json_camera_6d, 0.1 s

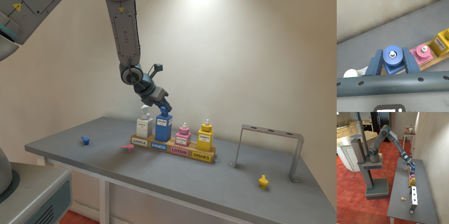R -15 -20 800, 47 50 72, 73 23 -64, 37. Base. Camera 367, 8 -96 -26
{"arm": {"position": [-0.015, -0.020, 0.800], "rotation": [0.487, -0.834, 0.260, 0.733, 0.229, -0.641], "gripper": 0.037}, "base": [0.000, 0.000, 0.000]}

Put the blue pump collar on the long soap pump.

{"arm": {"position": [-0.016, -0.013, 0.801], "rotation": [0.487, -0.834, 0.261, 0.734, 0.228, -0.640], "gripper": 0.029}, "base": [0.000, 0.000, 0.000]}
